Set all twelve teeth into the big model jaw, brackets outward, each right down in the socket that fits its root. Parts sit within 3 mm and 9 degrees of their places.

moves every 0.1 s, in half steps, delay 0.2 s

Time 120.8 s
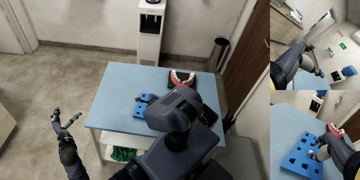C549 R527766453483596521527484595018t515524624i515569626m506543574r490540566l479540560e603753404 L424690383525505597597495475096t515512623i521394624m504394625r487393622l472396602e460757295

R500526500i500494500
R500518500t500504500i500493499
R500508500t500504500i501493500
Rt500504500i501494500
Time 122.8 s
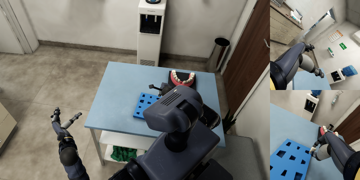C549 R552756474483596521531485594006t515530624i516558626m507544564r490541557l478541552e623740408 L424690383525505597597495475096t515512623i521394624m504394625r487393622l472396602e460757295

R579480566503504499500t503518494r499501499
R577478565500504500500
R577480565500506500500
R579484566
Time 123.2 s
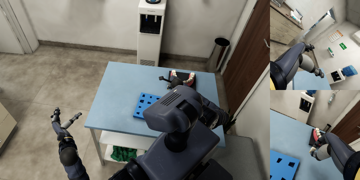C549 R569752488484596522534484593006t515530624i516558626m507545562r490542556l478542551e631734408 L424690383525505597597495475096t515512623i521394624m504394625r487393622l472396602e460757295

R578492568500504500500e518476505
R575498564500504500500e515476507
R563506554501504498500e508486505
R547510539e504494505
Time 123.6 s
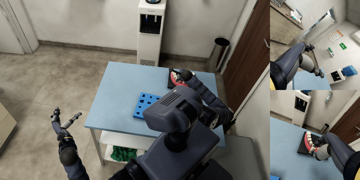C549 R585750503484596522537485592006t516531624i516558626m507545562r490542556l478542551e634729409 L424690383525505597597495475096t515512623i521394624m504394625r487393622l472396602e460757295

R525512520e502500501
R507514507502502501500e499504497
R500510500
hold
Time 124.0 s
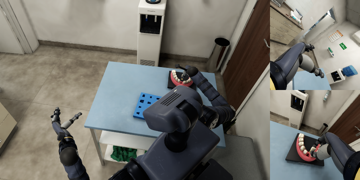C549 R594752510485596522538485591006t516531624i516558626m507545562r490542556l478542551e635728410 L424690383525505597597495475096t515512623i521394624m504394625r487393622l472396602e460757295

R498502499
hold
hold
hold
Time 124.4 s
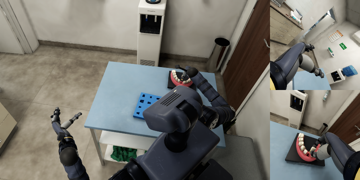C549 R594753510485596523539485591006t516531624i516558626m507545562r490542556l478542551e635728410 L424690383525505597597495475096t515512623i521394624m504394625r487393622l472396602e460757295

R500510500493500500500
R501520503486502503500
R502528504
R502532501494502501500
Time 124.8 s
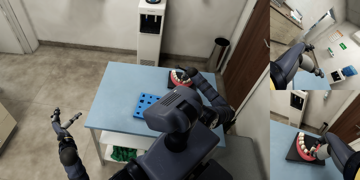C549 R594755510484597518539489591006t516531624i516558626m507545562r490542556l478542551e634728411 L424690382525505597597495475096t515512623i521394624m504394625r487393622l472396602e460757295

R501528498
R500518500
R500518500
R500520500
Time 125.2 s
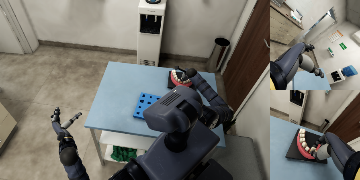C549 R594761510484597516540492591006t516531624i516558626m507545562r490542556l478542551e633730411 L424690383525505597597495475096t515512623i521394624m504394625r487393622l472396602e460757295

R500522500
R500522500
R498518499
R499514497
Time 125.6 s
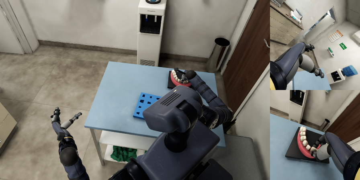C549 R594766510484597516540492591006t516531624i516558626m507545562r490542556l478542551e632731410 L424690383525505597597495475096t515512623i521394624m504394625r487393622l472396602e460757295

hold
hold
hold
R500502500t501509498i501490497
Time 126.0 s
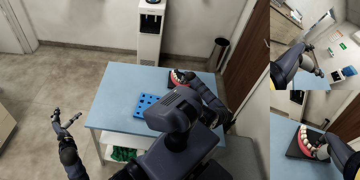C549 R594767510484597516540492591006t516531624i516559626m507545562r490542556l478542551e632732409 L424690383525505597597495475096t515512623i521394624m504394625r487393622l472396602e460757295

Rt500499500i500499500
Rt500498500i500501500
R500498500t500498500i500503500
R500492500t500497500i500503500
R500482500t500493500i499510499m500500502r500499502l500499501
R500468500t500485500i500517499m500497504r500498506l501498505
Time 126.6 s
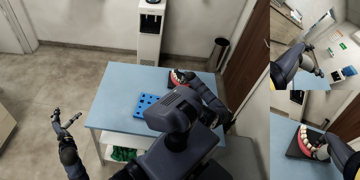C549 R594767510484597516540492591010t516528624i516562626m507545562r490542556l478542551e632732409 L424690383525505597597495475096t515512623i521394624m504394625r487393622l472396602e460757295

R500452500500498500500t500478500i500523499m500499507r500500505l500499503
R498434499503494495500t500479500i500522500m500500506r500500503l501499505e517470511
R499422494506490490500t500488500m499500506r500500502l501499504e521464511
R496418488509488486500i500506500m499500505r500500502e522466507
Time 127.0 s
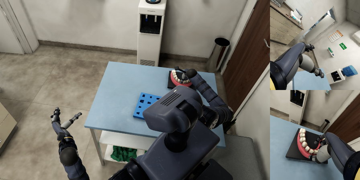C549 R594757510485597517538490592043t515506624i515586625m507543569r490541561l478540555e634728411 L424690383525505597597495475096t515512623i521394624m504394625r487393622l472396602e460757295

R497426479510486485500i500501500r500500502l500499502e522472499
R496434469511484483500r500500502
R495444459511482483500r500500502l500500501
R494460446512484484500r500500502
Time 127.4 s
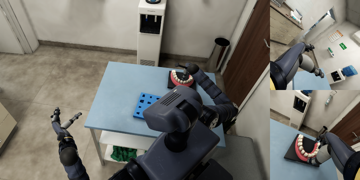C549 R593741506493597523527480594051t515502624i515592625m506543574r490541564l478539559e639722410 L424690383525505597597495475096t515512623i521394624m504394625r487393622l472396602e460757295

R491476435511486486500
R492490434510488488500r500499501
R493496439509490489500
R495500455507492493500
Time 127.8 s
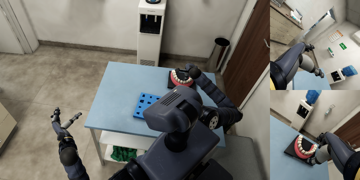C549 R592735493501595531514469594051t515502624i515592625m506543574r490541566l478539559e642725402 L424690383525505597597495475096t515512623i521394624m504394625r487393622l472396602e460757295

R498502470
R499502487
hold
R500500500
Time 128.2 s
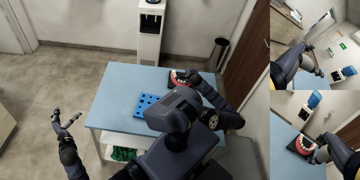C549 R592735486503594534510466593051t515502624i515592625m506543574r490540566l478539559e643728395 L424690382525505597597495475096t515512623i521394624m504394625r487393622l472396602e460757295

hold
hold
hold
hold
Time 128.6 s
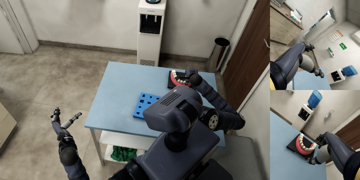C549 R592735486503594534510466593051t515502624i515592625m506543574r490540566l478539559e643728395 L424690383525505597597495475096t515512623i521394624m504394625r487393622l472396602e460757295

hold
hold
hold
hold
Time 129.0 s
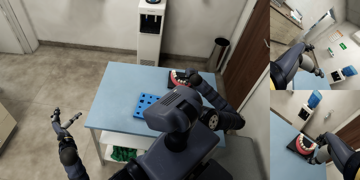C549 R592735486503594534510466594051t515502624i515592625m506543574r490540566l478539559e643728395 L424690383525505597597495475096t515512623i521394624m504394625r487393622l472396602e460757295

done
